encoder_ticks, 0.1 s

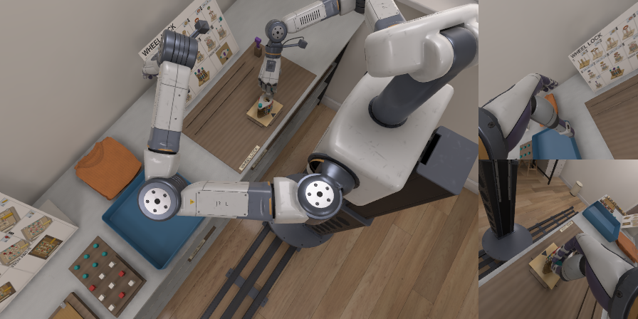R joints 74 55 -94 106 113 -65 -67, 404 -175 964, -11 -5 -99, -33 94 -1, 4, tips 15 37 124, 21 53 125, 4 59 125, -12 51 122, -28 53 109. L joints 87 37 -61 104 60 -99 56, 586 144 1243, 0 0 -100, -100 0 0, 96, tips 15 12 123, 21 -106 124, 4 -106 125, -13 -107 122, -28 -104 102. Torso joints 796. Base. Camera 126 401 1880, 22 -25 -94, -81 -59 -3
2890,2678,980,3256,3338,1312,1283,4,15,37,124,21,53,125,4,59,125,-12,51,122,-28,53,109,3041,2467,1349,3226,2734,926,2691,96,15,12,123,21,-106,124,4,-106,125,-13,-107,122,-28,-104,102,796,0,0,2048

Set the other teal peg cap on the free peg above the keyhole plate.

2886,2677,979,3254,3335,1315,1280,0,14,47,121,21,50,124,4,52,122,-12,51,122,-28,53,109,3041,2467,1349,3226,2734,926,2691,96,15,12,123,21,-106,124,4,-106,125,-13,-107,122,-28,-104,102,796,0,0,2048
